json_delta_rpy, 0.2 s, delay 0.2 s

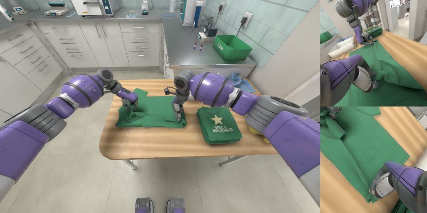R 464 -100 824, -66 -14 -74, 72 15 -67, 0, tips 16 38 123, 17 52 124, 6 45 63, -10 43 56. L 523 159 823, -21 -1 -98, -3 100 0, 0, tips 16 -38 123, 17 -54 124, 7 -45 63, -10 -43 56. Base. Head 0 52. Camera 158 0 1318, 62 0 -78, 0 -100 0

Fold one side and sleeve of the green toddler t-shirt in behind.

{"right": {"position": {"x": 1.4, "y": 0.0, "z": 0.4}, "rotation": {"roll": 0.8, "pitch": -2.4, "yaw": -0.2}, "thumb": {"thumb_x": -0.8, "thumb_y": -7.1, "thumb_z": 1.9}, "index": {"index_x": -1.1, "index_y": 8.1, "index_z": 2.3}, "middle": {"middle_x": 0.0, "middle_y": 0.0, "middle_z": 4.6}, "ring": {"ring_x": 0.0, "ring_y": -0.8, "ring_z": 4.9}}, "left": {"position": {"x": 0.8, "y": 0.4, "z": -0.2}}}
